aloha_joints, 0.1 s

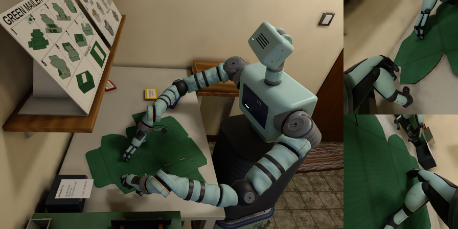R joints 69 32 -47 80 62 -73 31, 652 -67 -3, 15 -15 -98, 76 64 2, 81, tips 12 -32 88, 18 111 89, 3 111 90. L joints 62 29 -20 64 77 -64 -8, 711 134 16, 18 -16 -97, -72 65 -24, 29, tips 13 -11 90, 13 -68 91, 5 -37 63. Torso joints 153. Base. Camera 776 648 824, -29 -72 -64, -95 31 8
[1.085, 0.502, -0.342, 1.113, 1.345, -1.125, -0.141, 0.36, 0.013, -0.011, 0.090, 0.013, -0.068, 0.091, 0.005, -0.037, 0.063, 1.198, 0.565, -0.826, 1.398, 1.077, -1.275, 0.535, 1.00, 0.012, -0.032, 0.088, 0.018, 0.111, 0.089, 0.003, 0.111, 0.090, 0.153, 0.000, 0.000, 0.000]

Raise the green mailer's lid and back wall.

[1.088, 0.481, -0.346, 1.075, 1.335, -1.096, -0.172, 0.36, 0.012, -0.010, 0.091, 0.013, -0.067, 0.091, 0.005, -0.036, 0.062, 1.189, 0.551, -0.837, 1.363, 1.068, -1.249, 0.509, 1.00, 0.016, -0.031, 0.090, 0.020, 0.108, 0.092, 0.006, 0.109, 0.092, 0.152, 0.000, 0.000, 0.000]
